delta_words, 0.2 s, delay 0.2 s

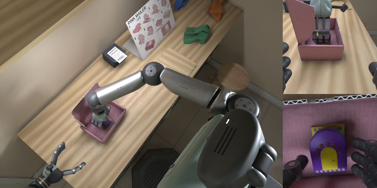R -168 1131 334, -1 100 -1, -54 -1 -84, 65, tips 0 -43 144, 23 40 146, 0 40 146, -23 40 146. L -289 1026 112, 57 34 75, 79 1 -61, 120, tips 0 70 145, 23 -68 147, 0 -68 147, -23 -68 147. Base. Camera 1999, 5 91 40, 100 -5 0

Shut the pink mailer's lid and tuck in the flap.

R right 14 up 40 near 4 open 1t500500500i500500500m500500500r500500500 L right 0 tipaway 0 close 1t500500500i500500500m500500500r500500500 B500500500
